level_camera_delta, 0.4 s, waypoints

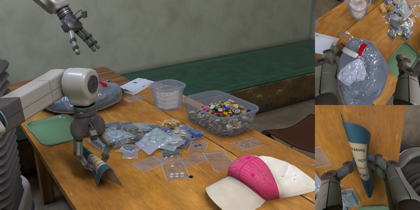R -201 542 1024, 3 100 1, -91 3 -41, 18, tips 0 -30 145, 12 5 147, -12 6 147. L -298 351 1633, 48 84 -26, -32 -10 -94, 126, tips 0 76 145, 12 -74 147, -12 -74 147. Camera 590, -1 34 94, 100 4 0

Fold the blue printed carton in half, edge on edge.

R500500500500500500482t500528490i500478489m500478489 L500500501500500500500t500499500i500500500m500499500
